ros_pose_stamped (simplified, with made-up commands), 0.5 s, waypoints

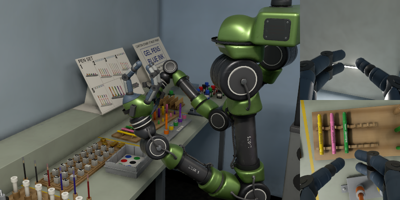R 663 -196 977, 37 3 -93, 6 -100 -2, 16, tips 0 -17 146, 12 16 147, -12 16 147. L 278 387 1347, -22 2 98, 95 23 21, 16, tips 0 17 145, 12 -16 146, -12 -16 147. Base. Camera -248 1141 1545, 53 -79 -30, -83 -56 0
right_pose: {position: {x: 0.6627, y: -0.1958, z: 0.9771}, orientation: {x: -0.982, y: -0.026, z: -0.187, w: 0.013}}
right_gripper: {position: 0.0157}
right_thumb: {thumb_x: 0.0000, thumb_y: -0.0170, thumb_z: 0.1456}
right_index: {index_x: 0.0115, index_y: 0.0158, index_z: 0.1469}
right_middle: {middle_x: -0.0115, middle_y: 0.0158, middle_z: 0.1469}
left_pose: {position: {x: 0.2783, y: 0.3867, z: 1.3474}, orientation: {x: 0.060, y: -0.093, z: -0.618, w: 0.778}}
left_gripper: {position: 0.0160}
left_thumb: {thumb_x: 0.0000, thumb_y: 0.0172, thumb_z: 0.1450}
left_index: {index_x: 0.0115, index_y: -0.0158, index_z: 0.1464}
left_middle: {middle_x: -0.0115, middle_y: -0.0159, middle_z: 0.1466}
base: {forward: 0.0000, left: 0.0000, turn_left: 0.000}

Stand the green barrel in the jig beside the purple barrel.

right_pose: {position: {x: 0.7293, y: -0.1813, z: 0.9192}, orientation: {x: -1.000, y: -0.015, z: -0.002, w: 0.002}}
right_gripper: {position: 0.0155}
right_thumb: {thumb_x: 0.0000, thumb_y: -0.0171, thumb_z: 0.1455}
right_index: {index_x: 0.0115, index_y: 0.0160, index_z: 0.1468}
right_middle: {middle_x: -0.0115, middle_y: 0.0155, middle_z: 0.1468}
left_pose: {position: {x: 0.2773, y: 0.3867, z: 1.3476}, orientation: {x: 0.061, y: -0.094, z: -0.618, w: 0.778}}
left_thumb: {thumb_x: 0.0000, thumb_y: 0.0174, thumb_z: 0.1451}
left_index: {index_x: 0.0115, index_y: -0.0161, index_z: 0.1465}
left_middle: {middle_x: -0.0115, middle_y: -0.0161, middle_z: 0.1467}
base: {forward: 0.0000, left: 0.0001, turn_left: 0.000}
